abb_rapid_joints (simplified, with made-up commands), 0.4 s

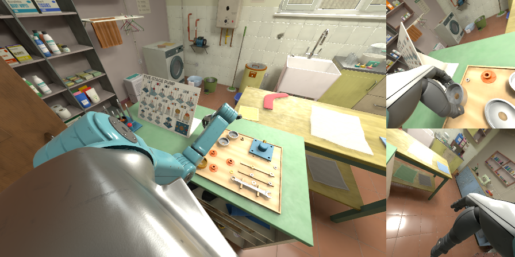R joints 94 102 -82 129 -110 70 -135, 371 -450 1142, 0 0 -100, 97 -24 0, 96, tips 15 -12 123, 21 106 124, 4 106 125. L joints 26 5 8 95 -35 -103 61, 470 411 943, 1 0 -100, -12 -99 0, 53, tips 15 -11 125, 24 -80 125, 7 -80 125. Torso joints 399. Base. Head 53 45. Camera 90 65 1458, 43 57 -70, 80 -60 0
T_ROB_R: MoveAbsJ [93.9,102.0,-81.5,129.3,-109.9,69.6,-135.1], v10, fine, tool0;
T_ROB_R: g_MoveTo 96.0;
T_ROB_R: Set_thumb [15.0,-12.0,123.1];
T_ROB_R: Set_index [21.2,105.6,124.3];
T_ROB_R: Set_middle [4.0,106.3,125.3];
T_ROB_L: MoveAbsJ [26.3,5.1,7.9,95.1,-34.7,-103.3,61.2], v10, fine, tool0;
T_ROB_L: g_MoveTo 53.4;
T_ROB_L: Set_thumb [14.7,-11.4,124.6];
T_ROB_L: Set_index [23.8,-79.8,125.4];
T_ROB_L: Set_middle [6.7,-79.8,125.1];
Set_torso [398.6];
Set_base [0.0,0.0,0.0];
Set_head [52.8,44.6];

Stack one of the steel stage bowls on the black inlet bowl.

T_ROB_R: MoveAbsJ [93.8,102.0,-81.7,129.2,-110.0,69.4,-135.1], v10, fine, tool0;
T_ROB_L: MoveAbsJ [19.6,11.0,16.3,108.7,-30.9,-109.8,54.7], v300, fine, tool0;
T_ROB_L: g_MoveTo 38.8;
T_ROB_L: Set_thumb [15.4,-25.8,123.4];
T_ROB_L: Set_index [23.1,-72.8,124.6];
T_ROB_L: Set_middle [6.6,-72.5,123.6];
Set_base [-0.1,0.1,0.0];
